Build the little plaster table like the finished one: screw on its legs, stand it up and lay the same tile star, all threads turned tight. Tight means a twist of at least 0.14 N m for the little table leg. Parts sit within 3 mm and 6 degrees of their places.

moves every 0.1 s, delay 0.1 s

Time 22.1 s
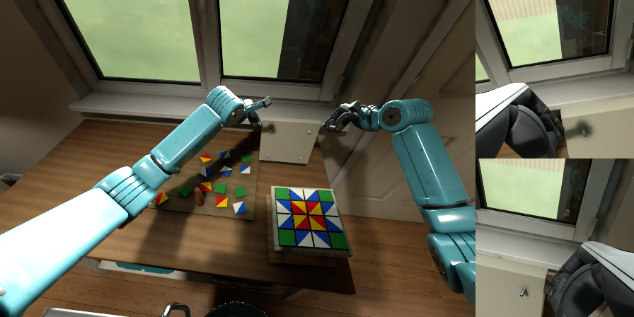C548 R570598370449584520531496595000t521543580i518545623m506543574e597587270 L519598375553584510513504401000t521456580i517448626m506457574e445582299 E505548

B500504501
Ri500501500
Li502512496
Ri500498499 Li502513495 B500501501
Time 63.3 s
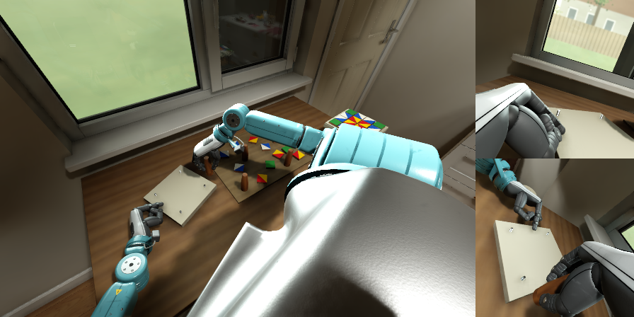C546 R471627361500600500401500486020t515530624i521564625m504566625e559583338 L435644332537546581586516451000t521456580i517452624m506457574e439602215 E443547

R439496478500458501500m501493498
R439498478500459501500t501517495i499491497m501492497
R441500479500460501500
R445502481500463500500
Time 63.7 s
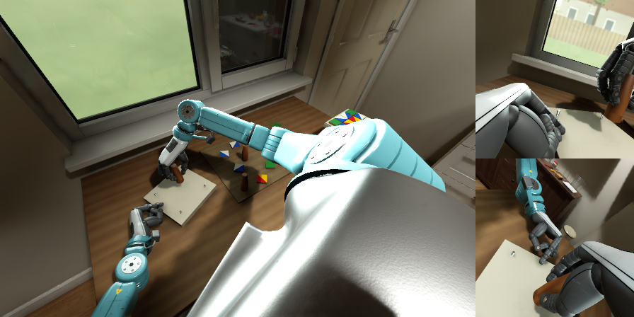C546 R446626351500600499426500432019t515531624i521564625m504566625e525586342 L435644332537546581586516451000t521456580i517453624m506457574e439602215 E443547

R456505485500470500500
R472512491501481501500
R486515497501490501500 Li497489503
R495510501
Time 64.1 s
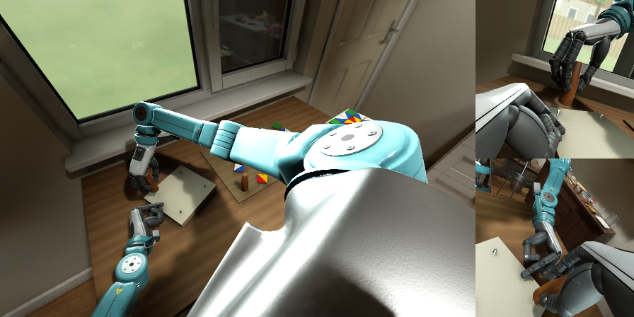C546 R428628344500600500462500407019t515531624i521564625m504566625e496577337 L435644333538546581586516451000t521456580i517453624m506457574e440602215 E443547

R498504502t501514496i499492498m500493498
Rt500511497i500495499m500494498
hold
Ri500494498
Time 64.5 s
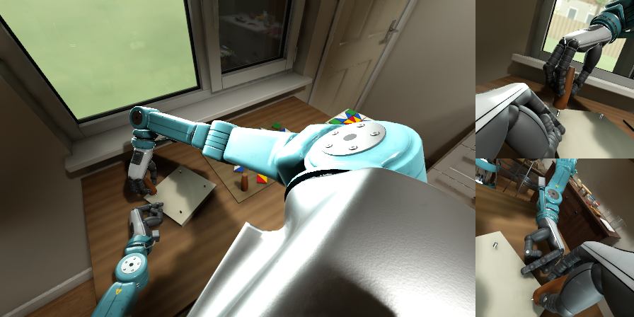C546 R427631344500600500465500406019t515531624i521564625m504566625e493576335 L435644332537546581586516451000t521456580i517452624m506457574e439602215 E443547

hold
hold
L499510499
hold
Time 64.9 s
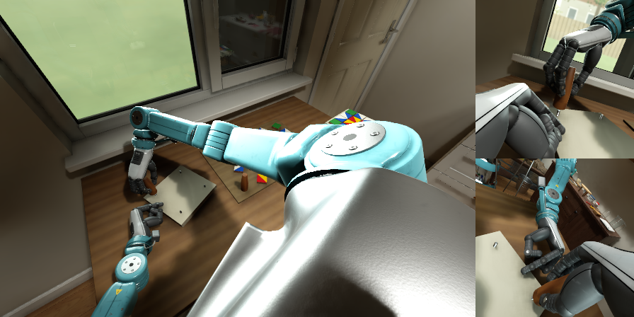C546 R427631344500600500465500406019t515531624i522563625m504566625e493576335 L435644332537546581586516451000t521456580i517452624m506457574e439602215 E443547

hold
R501502500
R502504500 L499509499
R502503500
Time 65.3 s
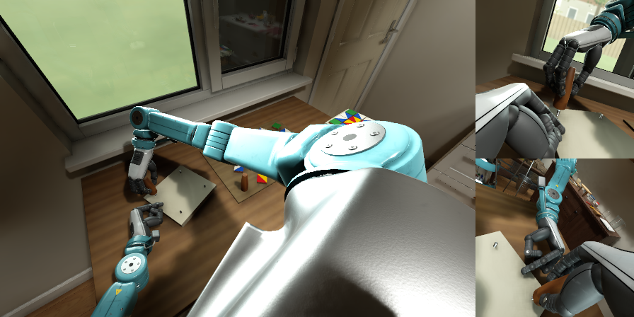C546 R427631344500600500465500406019t515531624i522563625m504566625e493577335 L435644332537546581586516451000t521456580i517452625m506457574e439602215 E443547

hold
hold
hold
R499502501
hold
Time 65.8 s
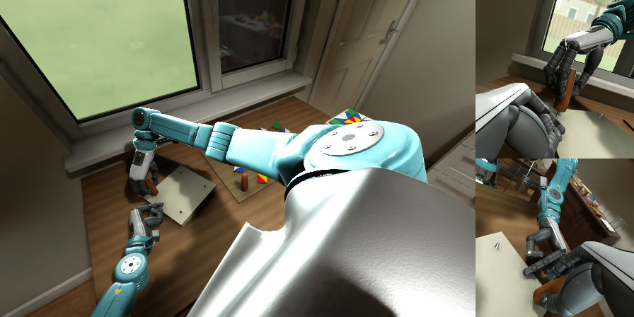C546 R428631343500600500465500406019t515531624i522563625m504566625e494578335 L435644332538546581586516451000t521456580i517452625m506457574e439602215 E443547

R499503501
R499503502
R499504501
R499505501
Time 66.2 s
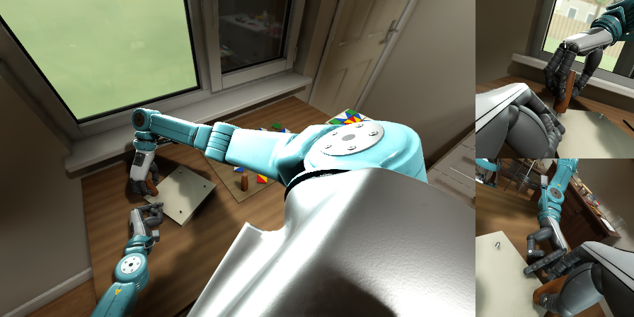C546 R428632344500600500465500406019t515531624i522563625m504566625e494578335 L435644332538546581586516451000t521456580i517452625m506457574e439602215 E443547

R500506501
R499506501
R499506501
R499506501
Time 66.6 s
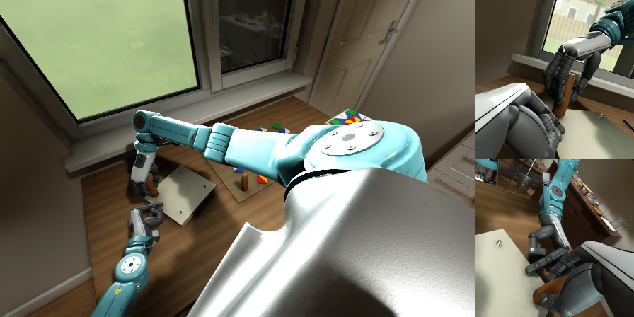C546 R428634343500600500465500406019t515530624i522563625m504566625e494578335 L435644332537546581586516451000t521456580i517452625m506457574e439602215 E443547

R499505501t501513496m501494498 Li497491502
R499501501t501516495i499493498m501493498
Rt501517495i499492498
hold
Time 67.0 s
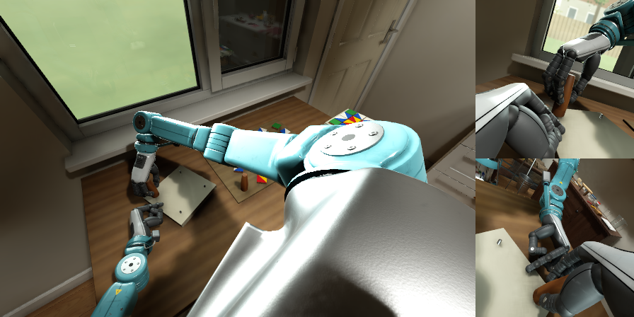C546 R428634344500600500465500406019t516530624i521563624m504566625e493578334 L435644332537546581586516451000t521456580i517452625m506457574e439602215 E443547

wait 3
R499502500500512500500m500492497
R499502500500525500500
R499502500500539500500t501518494
R499503501500548500500
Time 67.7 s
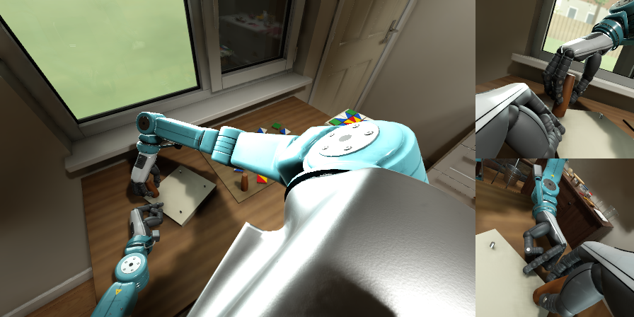C546 R428634343500600501450500414019t516530624i521563625m504565625e499582335 L435644332538546581586516451000t521456580i517452624m506457574e439602215 E443547

R499503501499553500500
R499503501499555500500
R499503501500555500500
R499503501500554500500e516523479
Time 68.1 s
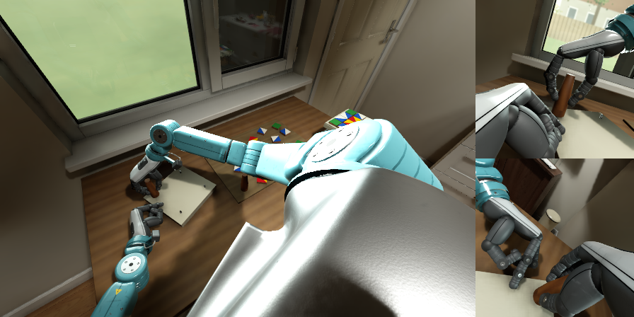C546 R427634343501600500405501469018t516531624i521563625m504566625e517592334 L435644332538546581586516451000t521456580i517452625m506457574e439602215 E443547

R499503502500554500500
R499503502500555500500 L498510499
R499503503500555500500
R500503503500555500500
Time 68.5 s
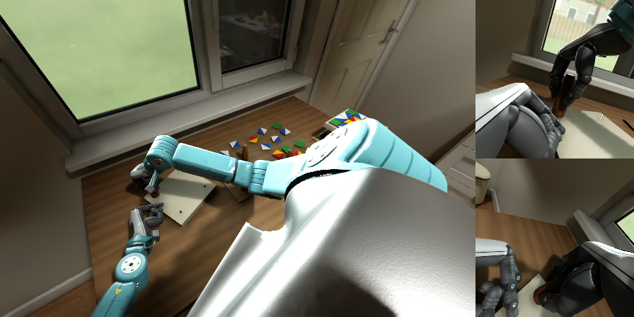C546 R427634343500600499410500544018t516531624i521563625m504566625e519601324 L435644332538546581586516451000t521456580i517453624m506457574e439602215 E443547

R500503503500555499500e467506470 Li497490503
R501503503500555498500e463494486
R501502503501555498500t500516495i499491497e460488488
R502503503501553499500t500512497i499493498m501494498 Li497489503
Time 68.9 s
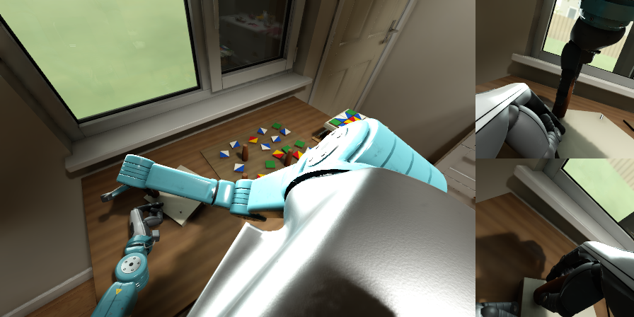C546 R426634343499600499466501594018t516531624i522564625m504566625e506604313 L435644333538546581586516451000t521456580i517452624m506457574e439602215 E443547

R502502502500545499500t499504499i500498499m500498499 L500509498i497487503
R502502502500534499500t499500500i500501500m500501500
R502502501500520499500t499499500i500501500m500501500 Li497491502
Rt499499500i500502500m500502500
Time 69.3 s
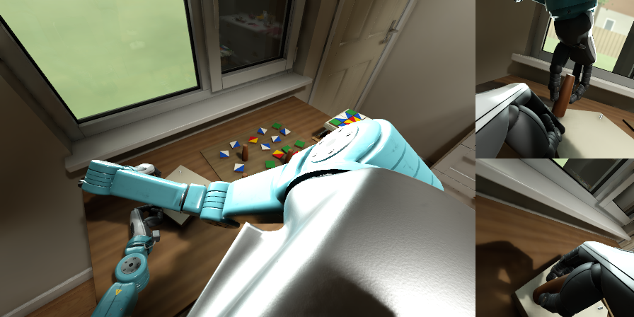C546 R426634344499600500529500596021t517530624i522565625m504566625e491598306 L435644332538546581586516451000t521456580i517451625m506457574e439602215 E443547

Rt500498500i500502500m500503500
Rt499494499i500505500m500506500
Rt499493499i499506500m500503500
Rt499495500i499503500
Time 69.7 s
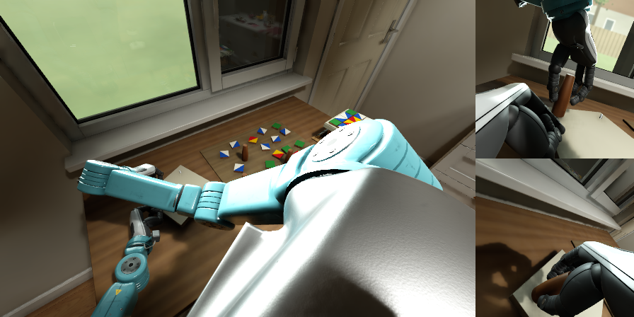C546 R427635343499600500535500594028t516526624i522568625m504570625e489597305 L435644332538546581586516451000t521456580i517452625m506457574e439602215 E443547

R499501501499494500500
R499499501498483500500
R499498501497469500500t500501500e527511516
R500498501497456500500 Li498492502
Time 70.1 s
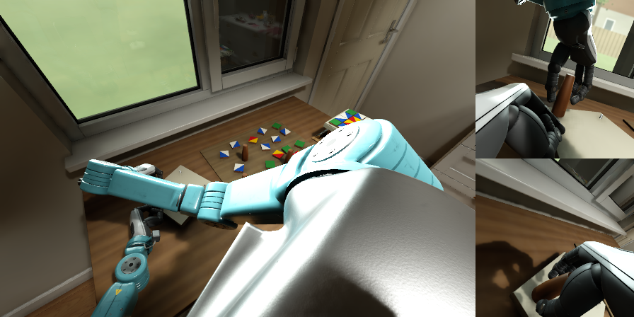C546 R426634343499600499525501597035t515521624i521571625m504572625e492599306 L435644332538546581586516451000t521456580i517452625m506457574e439602215 E443547

R500500501496447500500 L498509499
R500500501496444499500
R499499501497444499500e534494533
R499499500497444498500
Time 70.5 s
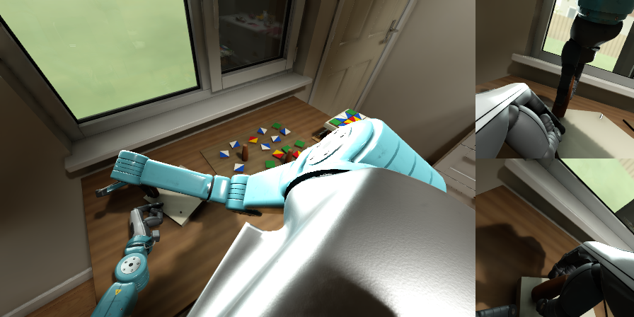C546 R427633343503600495456506590034t516522624i521571625m504572625e507602317 L435644332538546581586516451000t521456580i517452625m506457574e439602215 E443547

R499499500497444497500
R499499501497444497500
R499499502498444497500
R499499501498444497500
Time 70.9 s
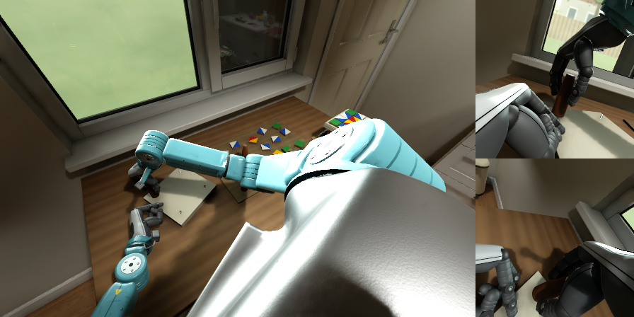C546 R427633343511599498405511529034t516522624i521571625m504572625e515596330 L435644332538546581586516451000t521456580i517452625m506457574e439602215 E443547

R499499501499444497500
R500499501500444497500
R500499501501444497500
R500498500502444498500
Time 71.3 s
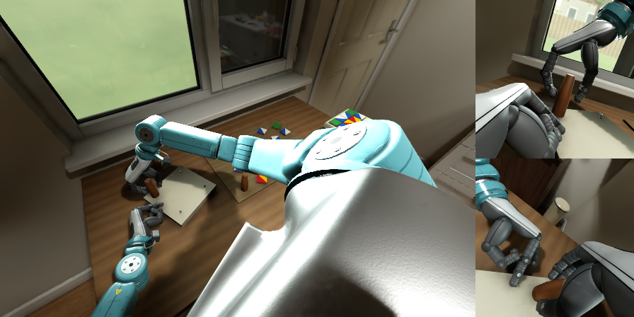C546 R427632343514599508414516452034t516522624i521571625m504572625e508586336 L435644332537546581586516451000t521456580i517452625m506457574e439602215 E443547

R500499500503444498500
R500499501503444499500 Li497492502
R500499501503444499500
R501499501503444500500
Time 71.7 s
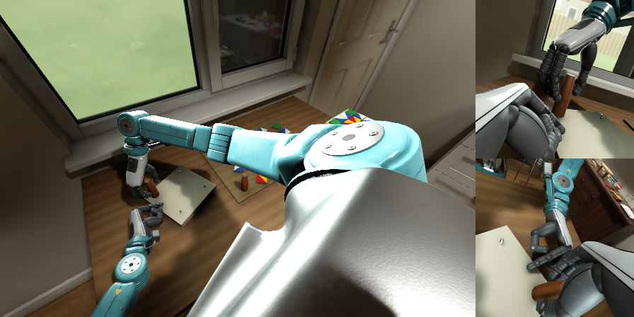C546 R427632343505598520476521405034t516522624i521571625m504572625e493576335 L435644332537546581586516451000t521456580i517452625m506457574e439602215 E443547

R501499502504444501500t500504500i500496500m500495500
R501499503504444501500t500510500i500490500m500490500
R501500503503448502500t500502500i500499500m500499500 Li498493502
R501500502502458502500t500508498i500496499m500498499
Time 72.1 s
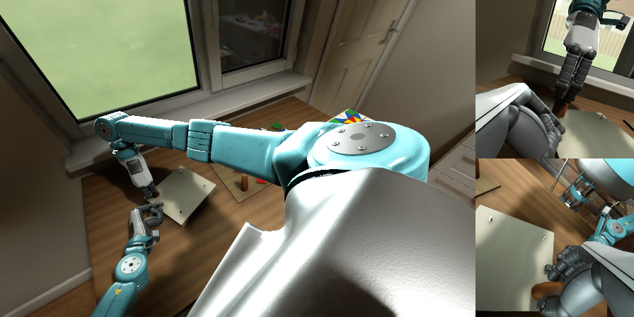C546 R427631344486597522552526418026t516526624i521567625m504567625e483570331 L435644332537546581586516451000t521456580i517452625m506457574e439602215 E443547

R500500502502472502500t500512497i500493498m500497499
R500501501501486501500t501518495i500488497m500493498
R499501500500502500500i500491497
R499501499500518500500t500514496i499493498
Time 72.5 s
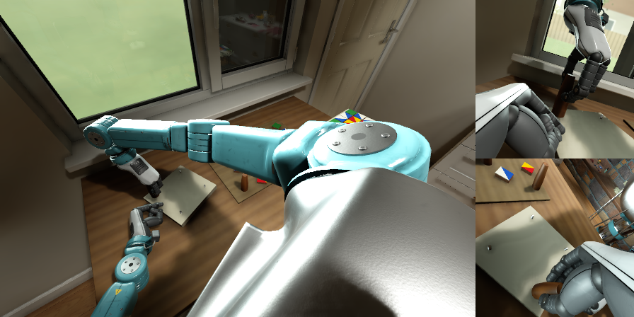C546 R427630344476596516581529449019t516530624i521563624m504565625e484570331 L435644332537546581586516451000t521456580i517452625m506457574e439602215 E443547

R498501499500533500500t500516495
R498501498500547500500t501517495i499493498
R497502498500556500500m501494498
R496502499500559501500
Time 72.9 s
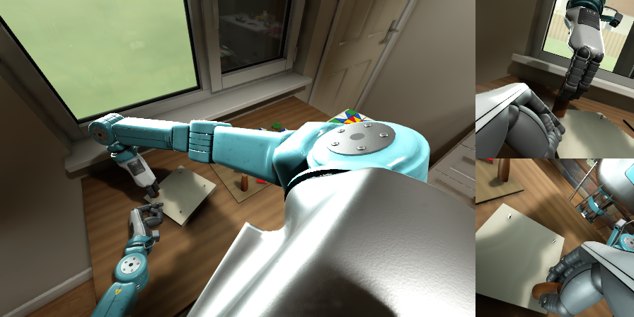C546 R428630344485596525552529420018t516530624i521562624m504565625e485572332 L435644332537546581586516451000t521456580i517452625m506457574e439602215 E443547

R496502500500559501500e522514510
R496502500500559500500
R496502501500559500500 Li498494502
R496502502500559500500
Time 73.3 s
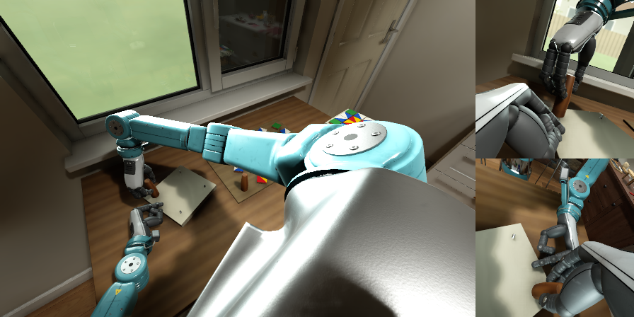C546 R427630343508596528474529408018t516530624i521562624m504565625e493577335 L435644332537546581586516451000t521456580i517452625m506457574e439602215 E443547

R497502503500559500500 Li498495501
R497502503500559500500 Li498493502
R498502504500559499500 Li497492502
R498502504500559499500
